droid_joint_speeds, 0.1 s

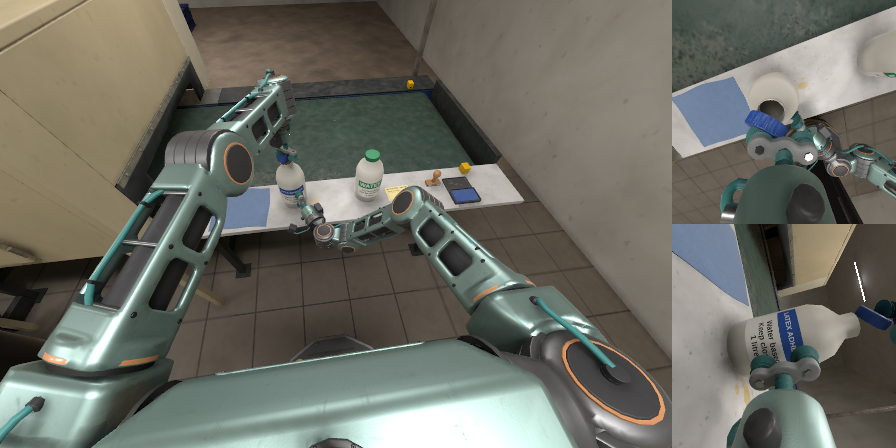R joints 73 1 38 69 -51 53 3, 666 52 88, 92 40 -3, 3 2 100, 40. L joints 104 -16 15 27 36 -73 131, 720 68 246, 0 -2 -100, -56 -83 2, 40. Torso joints 696. Camera 120 -9 724, 55 -7 -83, -13 -99 0

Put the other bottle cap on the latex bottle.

[0.00, 0.00, 0.00, 0.00, 0.01, 0.00, 0.00, 0.00, -0.02, -0.02, -0.09, -0.12, -0.08, -0.13, 0.05, 0.00, 0.000]
